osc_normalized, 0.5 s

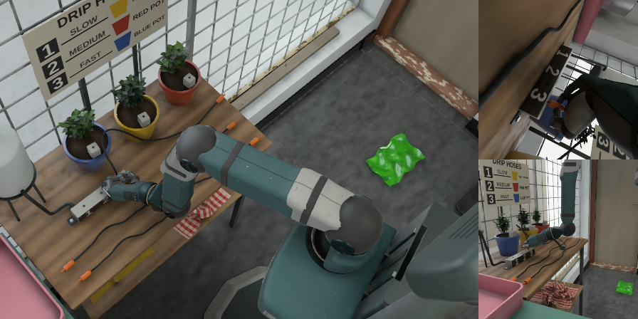R 663 27 57, 76 -51 -40, 56 83 2, 0, tips 17 36 105, 19 57 107, 5 36 70. Camera 143 500 1487, 16 -45 -88, -84 -54 12

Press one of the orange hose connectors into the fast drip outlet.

[-0.011, -0.009, -0.073, 0.000, 0.000, 0.000, 1.00, 0.000, 0.000, 0.000, 0.000, 0.000, 0.000, 0.000, 0.000, 0.000]
